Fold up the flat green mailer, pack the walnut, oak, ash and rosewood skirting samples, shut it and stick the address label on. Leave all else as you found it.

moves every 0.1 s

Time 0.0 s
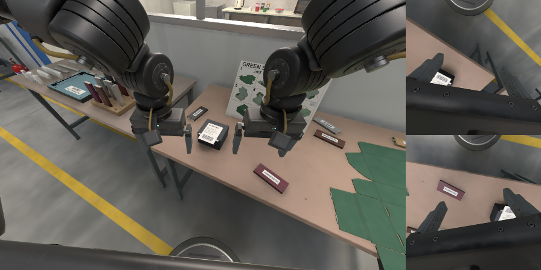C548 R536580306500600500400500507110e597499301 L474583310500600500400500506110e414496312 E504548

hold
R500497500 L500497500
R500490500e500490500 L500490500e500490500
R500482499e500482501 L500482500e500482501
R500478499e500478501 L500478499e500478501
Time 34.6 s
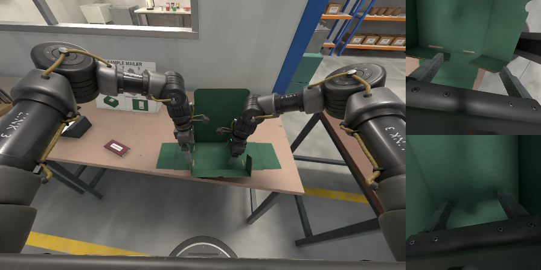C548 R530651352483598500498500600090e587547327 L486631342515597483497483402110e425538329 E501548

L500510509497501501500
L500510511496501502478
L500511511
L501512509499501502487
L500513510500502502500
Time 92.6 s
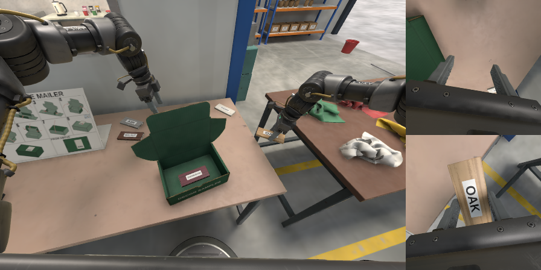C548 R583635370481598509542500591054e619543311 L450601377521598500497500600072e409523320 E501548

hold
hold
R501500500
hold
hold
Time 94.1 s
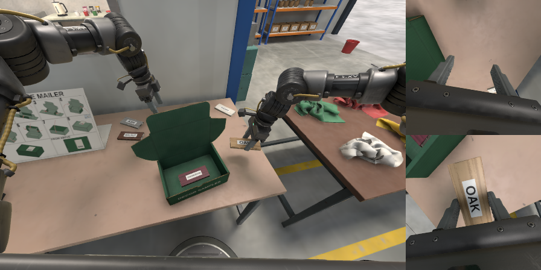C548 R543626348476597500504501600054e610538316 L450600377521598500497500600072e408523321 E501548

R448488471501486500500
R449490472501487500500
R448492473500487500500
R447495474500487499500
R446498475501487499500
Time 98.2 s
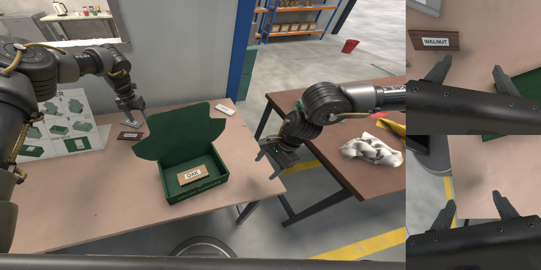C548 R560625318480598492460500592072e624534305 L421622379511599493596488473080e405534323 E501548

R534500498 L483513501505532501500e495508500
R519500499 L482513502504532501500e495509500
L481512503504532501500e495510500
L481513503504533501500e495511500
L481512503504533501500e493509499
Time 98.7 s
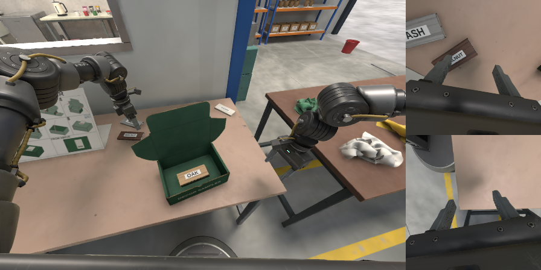C548 R567625317481598491460500592072e632535299 L412629380506600496563493423080e403539323 E501548

L481512503504533502500e494509499
L481512502503533502500e493510499
L480511503503533502500e496510499
L480510504503532501500
L483509503502527501500
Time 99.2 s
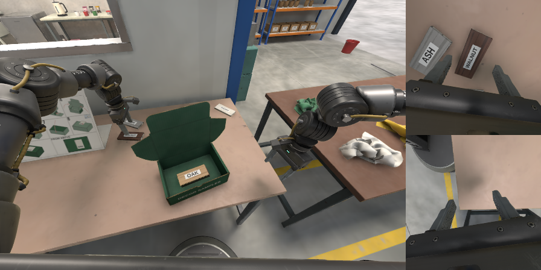C548 R566625317481598491460500592072e631535299 L402634381502600499513499401080e400544322 E501548

L488506502501520501500
L494502501501511501500
L498500501
hold
hold
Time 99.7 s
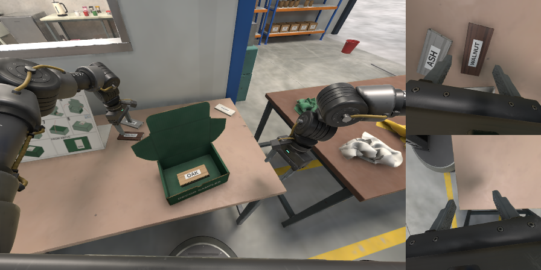C548 R566625317481598491460500592072e631535299 L399636382500600500494500400080e399544322 E501548

L501511499
L501521499
L501529499
L500530499
L500525499
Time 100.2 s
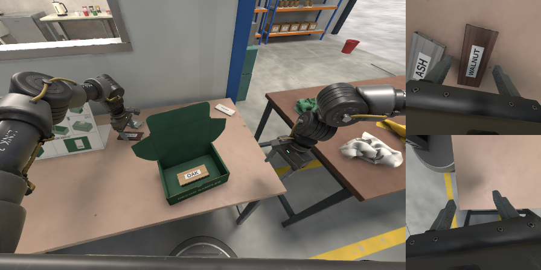C548 R566625317481598491460500592072e631535299 L399647382500600500494500400080e401552323 E501548

L500516500
L500508500
hold
hold
L500499500500500500460
hold
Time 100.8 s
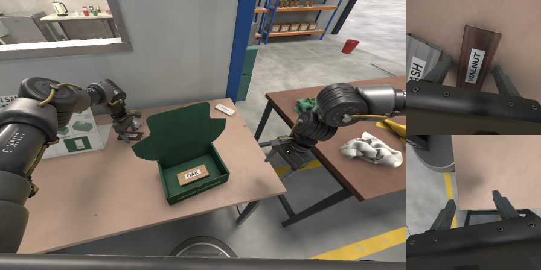C548 R566625317481598491460500592072e631535299 L399652382500600500494500400080e402555323 E501548

hold
hold
hold
hold
L500498500
L500492500
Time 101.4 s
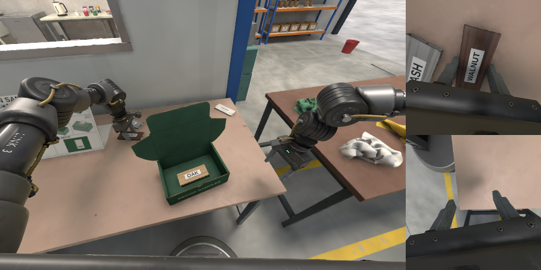C548 R566625317481598491460500592072e631535299 L399651382500600500494500400054e402555323 E501548

L499484500
L500475499
L500469499
L500471499
L500479499
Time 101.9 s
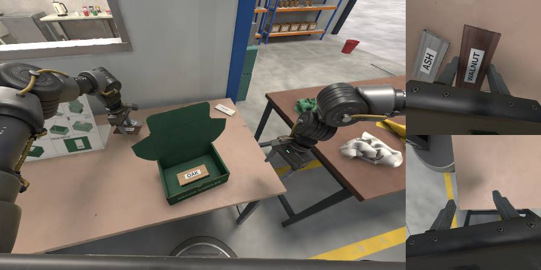C548 R566625317481598491460500592072e631535299 L399640382500600501494501400054e399545322 E501548

L500489500
hold
hold
hold
hold
L505488494501498499500
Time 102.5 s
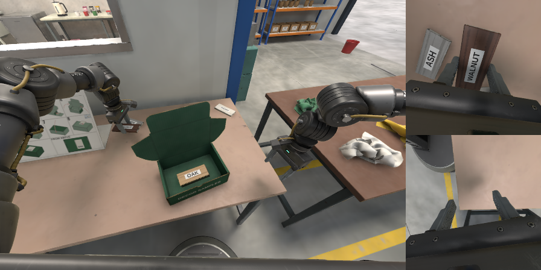C548 R566625317481598491460500592072e631535299 L399636382500600500494500400054e399544322 E501548

L510475487503495498500
L514462479504493497500
L518456471504492496500
L520453465502491495500
L520455462500492495500
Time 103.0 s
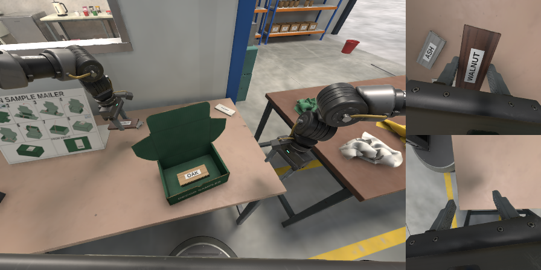C548 R567625317481598491460500592072e631535299 L407617370505600507508507401054e382529310 E501548

L519458459499493496500
L520461457498494496500
L521464454497495497500e486477477
L523467453496496497500e493471478
L525470452495497498500
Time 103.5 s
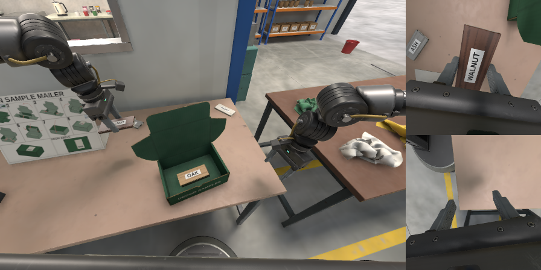C548 R567625317481598491460500592072e631535299 L417598349510599506518505402054e372516296 E501548

L528472452494497498500
L531477453494498499500e505475488
L534482453495498500500e511473492
L539489456495498500500e516480501
L545496461495498501500e523485511
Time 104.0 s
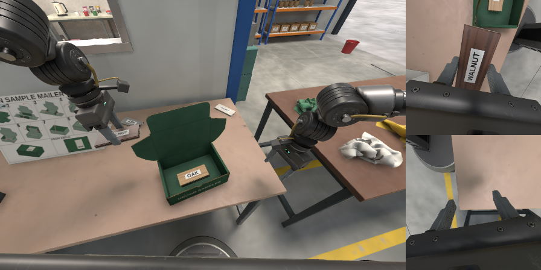C548 R567625317481598491460500592072e631535299 L436586322511599499523496403054e375505291 E501548

L548506470496497502500e532493523
L550516477497497502500
L551525486498497502500
L549531494499496502500
L546536502500496503500
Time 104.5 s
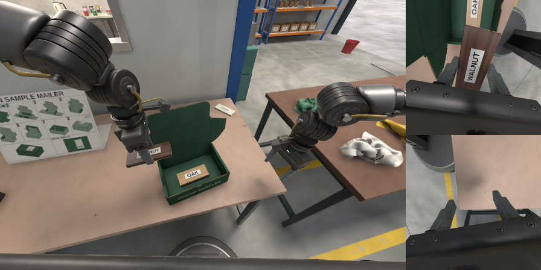C548 R566625317481598491460500592072e631534299 L461594312507600496529494404054e398504308 E501548

L544541508501496503500
L542544514502496502500e557526530
L538545517502495502500
L533546518502496502500
L529548516502496502500
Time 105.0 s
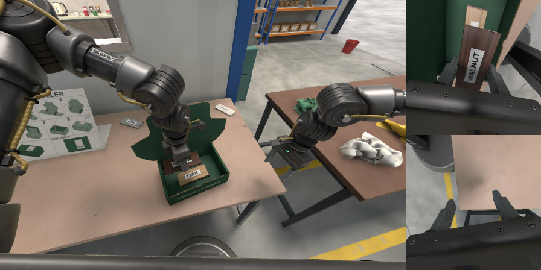C548 R566625317481598491460500592072e631535299 L480615318502600498536497407054e427519323 E501548

L520547513502497502500
L513547509
L507543504501499500500e516532507
L502537501
L500526500
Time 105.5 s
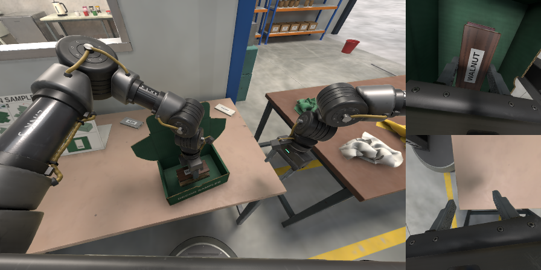C548 R566625317481598491460500592072e631535299 L489639323500600500539500408054e438537328 E501548

L500516500500500500518
L500506500
hold
L500500500
hold
hold
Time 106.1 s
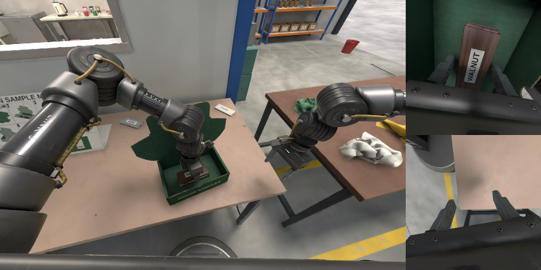C548 R566625317481598491460500592072e631535299 L489645323500600500539500408072e439540329 E501548

hold
L500488500
L499474499
L497458497500498500500
L493449494500496501508
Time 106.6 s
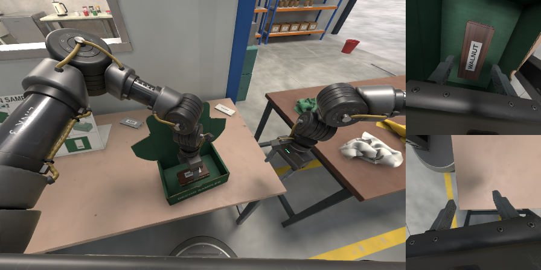C548 R566625317481598491460500592072e631535299 L488632322500600500541500409072e436532327 E501548

L486445490500492502500e485454487
L478447486499488502500e479455484
L472449484499484503500
L466451484499481503500
L460453488500478503500
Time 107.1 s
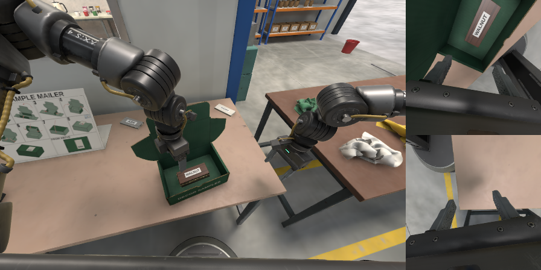C548 R566625317481598491460500592072e631535299 L474604314496600499564502423080e423509318 E501548

L457457494500477502500
L454463503501475501500
L451469511502474501500e450484471
L449478520502473500500e454488470
L450486528503474499500e461491472
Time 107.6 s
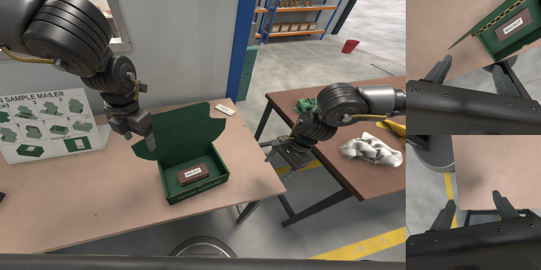C548 R566625317481598491460500592072e631535299 L448587320496600501592504462080e397498303 E501548

L452495536504475499500e467501481
L456502541505475499500e473511491
L459510546505476499500e479517498
L460515548506476499500
L464520548506477500500
